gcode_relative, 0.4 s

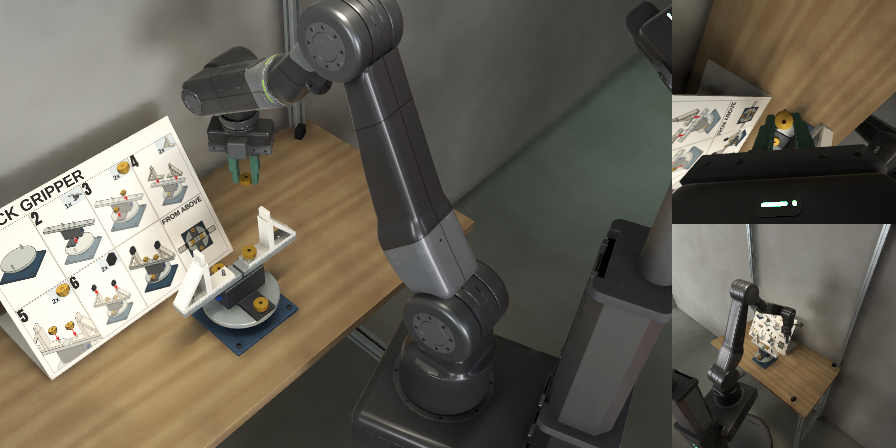R 528 -174 195, 0 0 -100, -93 -36 0, 25. Base. Camera -84 702 1131, 31 -63 -71, -90 -44 0

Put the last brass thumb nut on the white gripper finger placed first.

G91 G1 X-30.1 Y104.0 Z-0.1 A-0.2 B0.0 C38.1 S0.0
